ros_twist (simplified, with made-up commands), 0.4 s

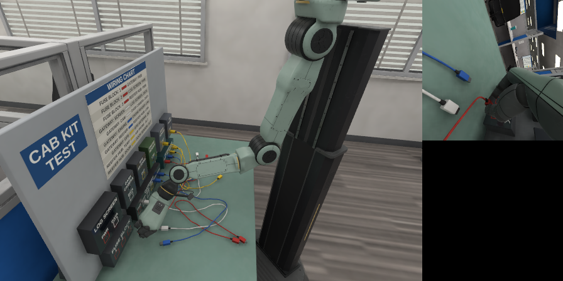R 635 -124 53, 43 -37 -82, 65 76 0, 2, tips 20 41 149, 21 70 151, 9 55 74, -13 53 66. Base. Camera 738 468 816, -47 -70 -53, -84 54 4

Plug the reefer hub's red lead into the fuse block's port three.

twist: {linear: {x: 0.000, y: 0.000, z: 0.000}, angular: {x: 0.00, y: 0.00, z: 0.00}}
gripper: {position: 0.000}
thumb: {thumb_x: 0.000, thumb_y: 0.000, thumb_z: 0.000}
index: {index_x: 0.000, index_y: 0.000, index_z: 0.000}
middle: {middle_x: 0.000, middle_y: 0.000, middle_z: 0.000}
ring: {ring_x: 0.000, ring_y: -0.002, ring_z: 0.002}
cmd_vel: {linear: {x: 0.000, y: 0.000}, angular: {z: 0.000}}
